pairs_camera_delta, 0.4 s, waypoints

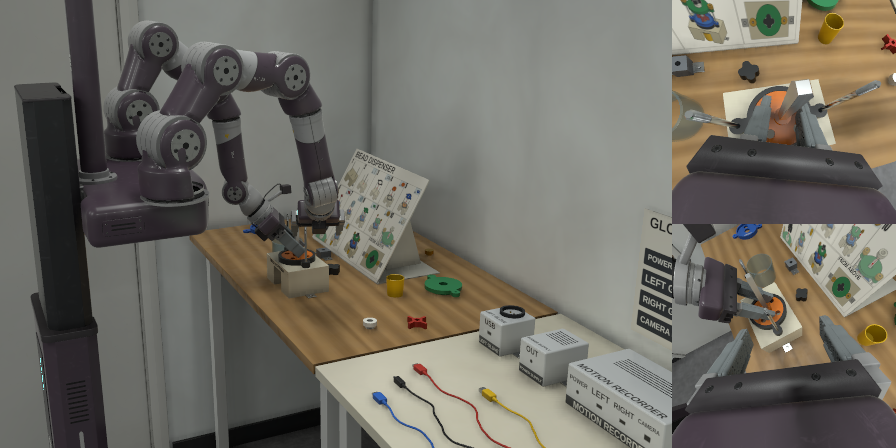R -47 12 2012, -7 38 92, 100 -2 8, 94. L -96 62 2135, 69 66 28, 9 30 -95, 36. Base. Camera 803, 0 -95 -30

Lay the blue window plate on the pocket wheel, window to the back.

R: position x=+54 y=+5 z=-13 rotation rx=-0.1 ry=+5.1 rz=+1.1 | L: position x=-3 y=-115 z=-26 rotation rx=+0.1 ry=-1.1 rz=-0.4 | base forward=+0 left=+0 turn_left=+0.0
